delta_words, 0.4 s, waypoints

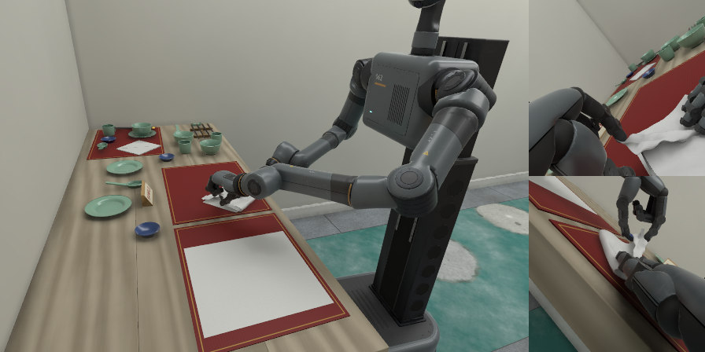R -12 579 1028, -26 94 -22, -72 -34 -60, 28, tips 58 103 74, 33 143 96, 6 153 101, -22 144 97. L -120 489 888, -38 87 31, 67 49 -55, 15, tips 17 -24 123, 25 -68 125, 6 -44 75, -13 -40 67. Base. Camera 1319, 2 42 91, 100 -5 0

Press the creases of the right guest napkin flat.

R right 1 down 3 tipaway 0 close 1t500500501i500500500m500499501r500500500 L right 1 down 4 tipaway 0 open 1t500500500i500500500m500500500r500500500 B500500500
